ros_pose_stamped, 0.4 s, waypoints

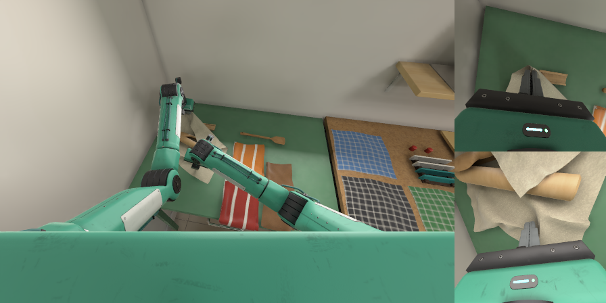R 552 149 797, 32 28 -91, -17 -92 -34, 0. L 808 203 884, 46 -8 -89, -18 -98 0, 3. Base. Head 0 55. Camera 127 0 1505, 57 0 -82, 0 -100 0
right_pose: {position: {x: 0.5516, y: 0.1487, z: 0.7975}, orientation: {x: -0.970, y: 0.113, z: -0.147, w: 0.159}}
right_gripper: {position: 0.0000}
left_pose: {position: {x: 0.8083, y: 0.2030, z: 0.8838}, orientation: {x: 0.967, y: -0.087, z: 0.238, w: 0.020}}
left_gripper: {position: 0.0028}
base: {forward: 0.0000, left: 0.0000, turn_left: 0.000}
head: {pan: 0.000, tilt: 0.961}

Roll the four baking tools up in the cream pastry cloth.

right_pose: {position: {x: 0.5458, y: 0.1432, z: 0.8130}, orientation: {x: -0.974, y: 0.112, z: -0.141, w: 0.139}}
right_gripper: {position: 0.0050}
left_pose: {position: {x: 0.8090, y: 0.2032, z: 0.8833}, orientation: {x: 0.967, y: -0.086, z: 0.238, w: 0.020}}
left_gripper: {position: 0.0046}
base: {forward: 0.0001, left: 0.0001, turn_left: 0.000}
